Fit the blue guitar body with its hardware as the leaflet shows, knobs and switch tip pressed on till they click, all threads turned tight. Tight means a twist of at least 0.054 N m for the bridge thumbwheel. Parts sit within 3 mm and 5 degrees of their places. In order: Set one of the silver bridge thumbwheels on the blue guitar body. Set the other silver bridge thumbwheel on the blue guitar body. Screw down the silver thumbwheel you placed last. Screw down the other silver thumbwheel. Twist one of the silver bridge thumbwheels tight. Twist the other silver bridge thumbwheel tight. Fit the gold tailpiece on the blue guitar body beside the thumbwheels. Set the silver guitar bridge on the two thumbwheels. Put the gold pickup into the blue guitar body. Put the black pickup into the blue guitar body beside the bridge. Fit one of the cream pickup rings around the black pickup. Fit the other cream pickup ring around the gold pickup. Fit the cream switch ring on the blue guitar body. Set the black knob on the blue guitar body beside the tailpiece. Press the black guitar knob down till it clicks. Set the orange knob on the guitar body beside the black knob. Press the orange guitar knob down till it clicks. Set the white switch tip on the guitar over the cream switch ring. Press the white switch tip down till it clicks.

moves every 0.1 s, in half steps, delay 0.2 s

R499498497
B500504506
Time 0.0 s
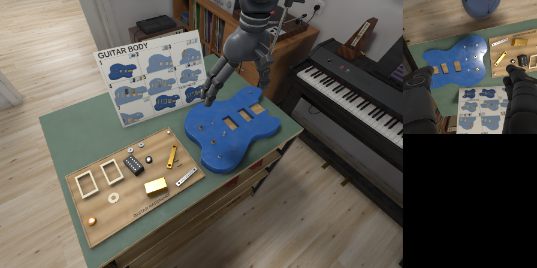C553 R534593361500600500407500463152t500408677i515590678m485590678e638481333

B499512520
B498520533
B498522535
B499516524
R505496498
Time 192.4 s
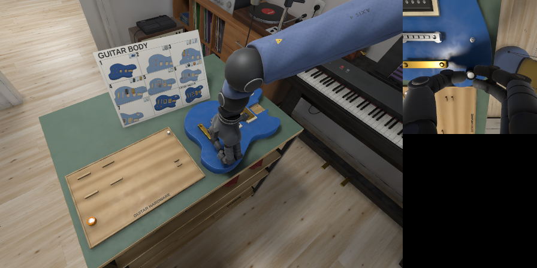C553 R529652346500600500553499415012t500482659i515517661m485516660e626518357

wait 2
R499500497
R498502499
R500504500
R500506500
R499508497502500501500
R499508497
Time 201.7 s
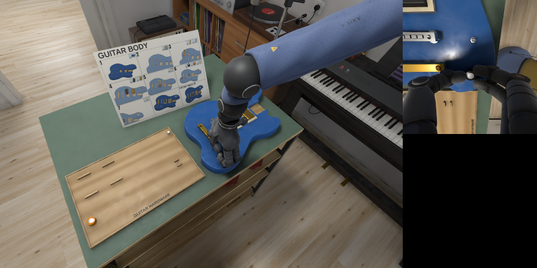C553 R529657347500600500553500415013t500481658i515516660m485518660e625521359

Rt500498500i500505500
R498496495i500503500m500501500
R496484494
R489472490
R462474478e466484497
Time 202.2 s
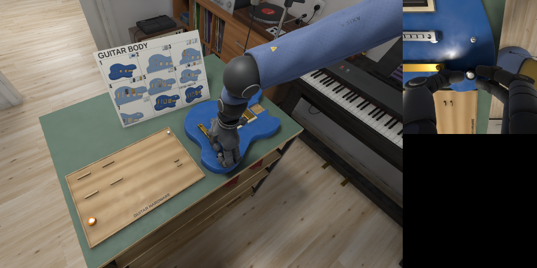C553 R529656346500600500553500415021t500478658i515521660m485521660e625521359

R431484459e428488503
R406492447e400494506
R396498440e387498504
R390500437e385502501
R393498436e385506495
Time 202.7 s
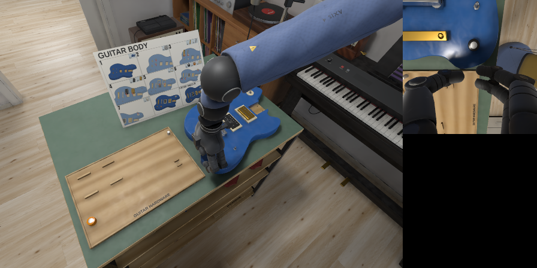C553 R511652336500600500553500415021t500478658i515521660m485521660e604517358

R393500436e385508490
R391502435e387510487
R390504437e387514482
R393504436e389516477
R393504436e392516471
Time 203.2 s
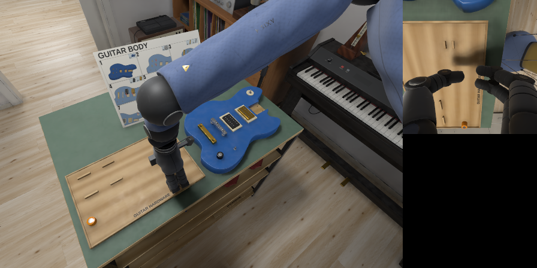C553 R482653319501600500553500415021t500478658i515521660m485521660e571518354

R393504436e394520468
R392506438e396518462
R392506438e398520458
R393506436e399522452
R397508438e404522450
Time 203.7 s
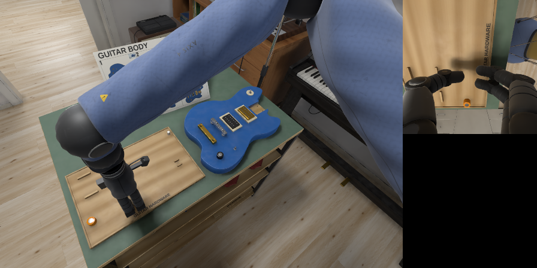C553 R452655303501600500553500415021t500478658i515521660m485521660e541522344

R410508447
R429504458
R454504472
R475502484
R488500492
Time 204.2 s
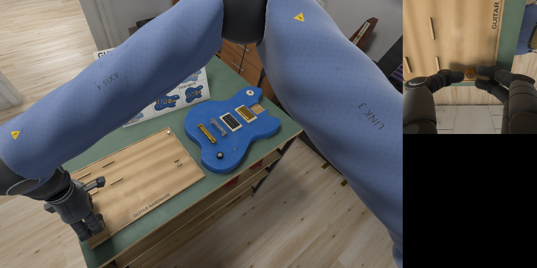C553 R432657291501600500553500415021t500478658i515521660m485521660e523526333

hold
R499498497
hold
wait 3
R501506498
R501514498
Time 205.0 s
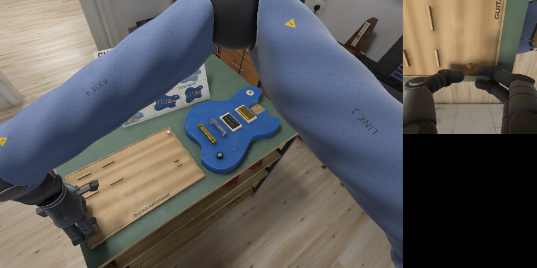C553 R429658290500600500553500415021t500478658i515521660m485521660e519527331

R502522496
R501524498
R501522498
R501516498
R501510498
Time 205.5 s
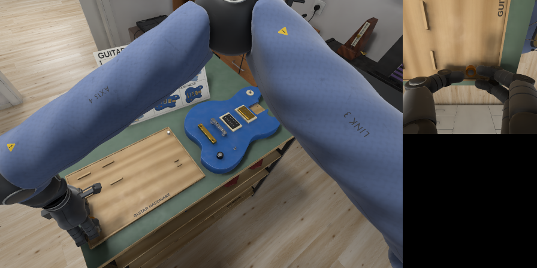C553 R429663290500600500553500415021t500478658i515521660m485521660e518531332

R501506498
hold
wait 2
Rt500506501i500495500m500495500
hold
Rt500505500i500495500m500495500
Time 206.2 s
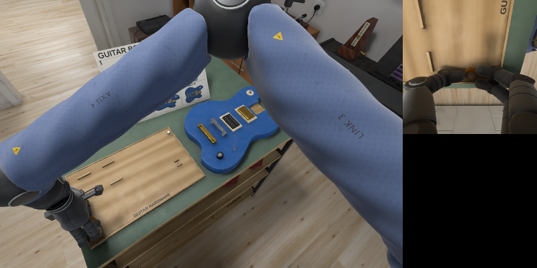C553 R429665290500600500553500415021t500478658i515521660m485521660e518532332

Rt500504500i500495500m500494500
Rt500499499i500499499m500499499
Rt500501498i500498498m500498498
Rt500503497i500497498m500497498
Rt500505497i500497498m500497498
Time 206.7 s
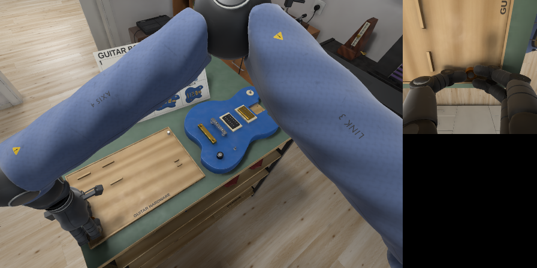C553 R429665290500600500553500415012t500482659i515516661m485516661e518532332

hold
Ri500496498m500496498
hold
hold
R499492497
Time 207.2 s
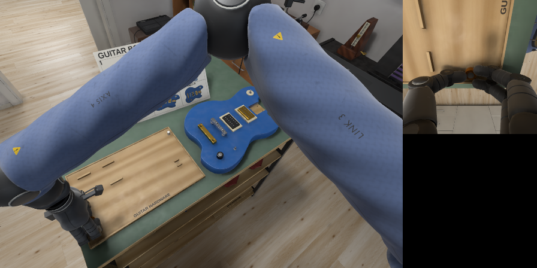C553 R429665290500600500553500415012t500482659i515516660m485516660e518532332

R501486498
R506472501e509482500
R514462507e520472505
R539456521500498500500e542468520
R566458533500496500500e567468536
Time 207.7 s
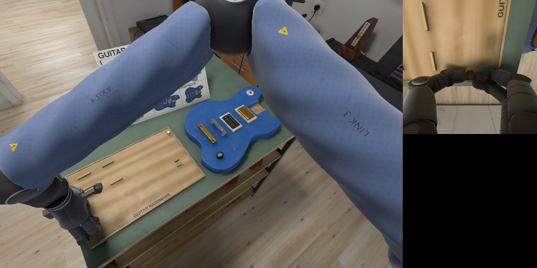C553 R430661290500600500553500415012t500482659i515516660m485516660e519530332

R590460549500496500500e591466547
R605466558498494499500e604468551
R610470563498494499500
R611476561499494497500
R611482561501494498500
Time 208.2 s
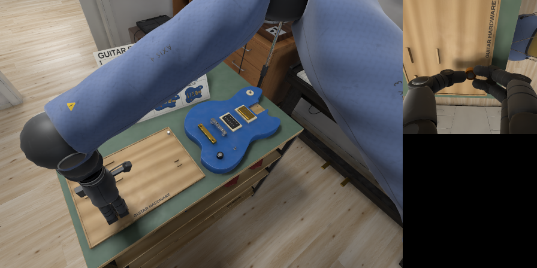C553 R454651304499600500557501418012t500482659i515516660m485516660e545519345

R612484562501492498500e615482537
R612486562499492497500e616482530
R611488561499494497500e619486525
R611490561501494498500e620492521
R611492561501492498500e620496517
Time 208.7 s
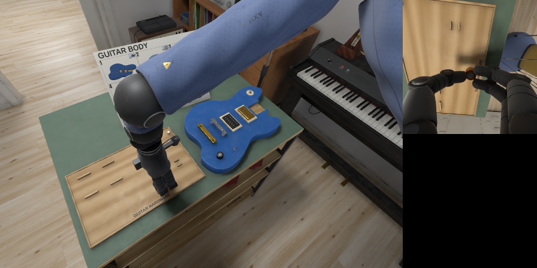C553 R485647321499600500562500422012t500482659i515516660m485516660e577514354

R610492563501492498500e622500513
R612496562499492497500e623504507
R611498561499494497500e621508502
R611502561501494498500e621510497
R611504561501494498500e620516495
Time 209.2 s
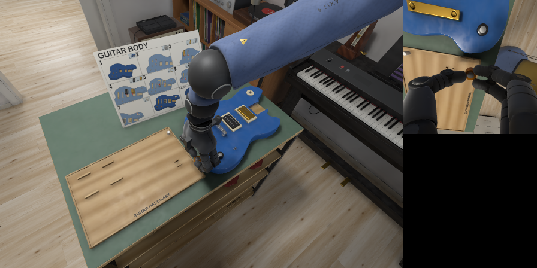C553 R512646337499600499567500426012t500482659i515516660m485516660e605513357

R607508559501494498500e615520490
R591514550e595522490
R571516538501496498500e570522493
R544514523
R524510511
